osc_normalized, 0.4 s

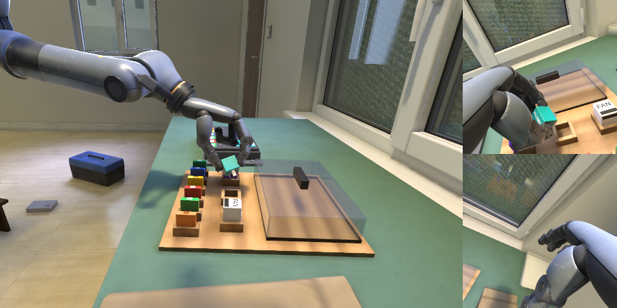R 504 21 1368, 0 0 -100, 100 0 0, 96, tips 17 -13 122, 29 106 124, 6 107 125, -18 107 121. L 420 217 863, 31 -27 -91, -93 -29 -23, 22, tips 16 -26 123, 25 -66 125, 6 -64 124, -14 -43 57. Camera 476 -239 1054, -11 93 -36, 99 13 5

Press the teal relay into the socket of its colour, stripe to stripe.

[0.000, 0.000, 0.000, 0.000, 0.000, 0.000, -1.00, 0.000, 0.000, 0.000, 0.000, 0.000, 0.000, 0.000, 0.000, 0.000, 0.000, 0.000, 0.000, 0.024, -0.065, 0.004, 0.323, 0.276, -0.094, 0.86, 0.014, -0.049, -0.037, 0.000, 0.026, -0.012, 0.000, 0.026, -0.012, -0.001, -0.002, -0.007]
